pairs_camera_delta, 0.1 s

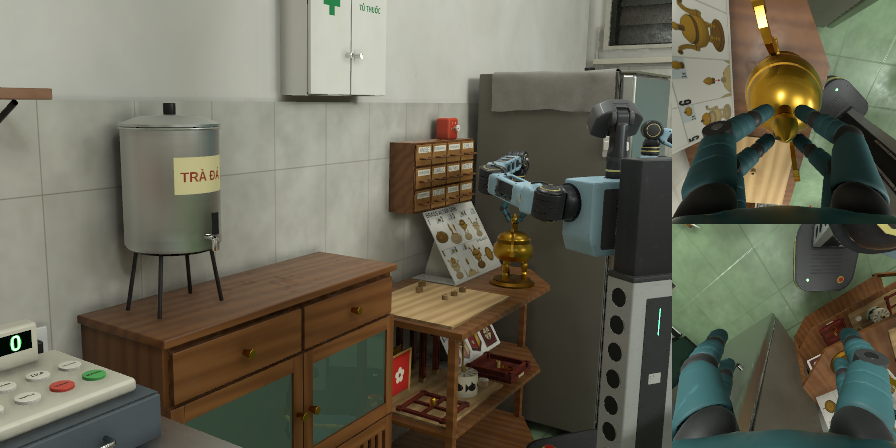R 1089 -107 2504, -1 99 16, -93 5 -36, 112, tips 19 -66 131, 19 66 131, -19 66 131, -19 -66 131. L 674 -21 2693, 0 99 16, 88 8 -48, 20, tips 18 18 131, 19 -18 131, -19 -18 131, -19 18 131. Base. Camera 676, 0 -99 -17

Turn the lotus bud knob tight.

R: position x=+0 y=+0 z=+0 thumb thumb_x=+0 thumb_y=+0 thumb_z=+0 index index_x=+0 index_y=+0 index_z=+0 middle middle_x=+0 middle_y=+0 middle_z=+0 ring ring_x=+0 ring_y=+0 ring_z=+0 | L: position x=+0 y=+1 z=+0 rotation rx=+0.1 ry=-37.0 rz=-6.2 grip=+1 thumb thumb_x=+0 thumb_y=+0 thumb_z=+0 index index_x=+0 index_y=-1 index_z=+1 middle middle_x=+0 middle_y=-1 middle_z=+0 ring ring_x=+0 ring_y=+0 ring_z=+0 | base forward=+0 left=+0 turn_left=+0.0
